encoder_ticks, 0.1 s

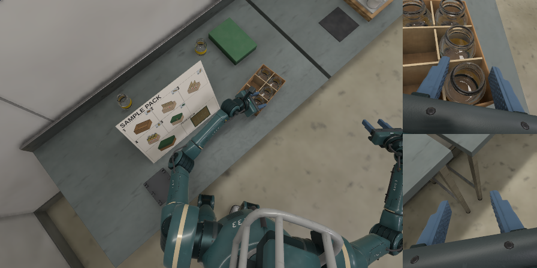R joints 24 57 -7 84 -112 57 -15, 585 -480 170, 75 14 -65, 21 -98 2, 55. L joints 44 11 -41 71 -123 47 -25, 633 -16 94, 51 -66 -55, -79 -61 1, 55. Torso joints 460. Base. Camera 202 185 1121, 21 4 -98, 18 -98 0
2323,2699,1967,3008,771,2695,1874,55,2546,2177,1579,2854,644,2583,1763,55,460,0,0,2048

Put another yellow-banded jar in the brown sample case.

2322,2699,1967,3009,772,2695,1875,55,2559,2187,1582,2887,635,2612,1796,55,460,0,0,2048
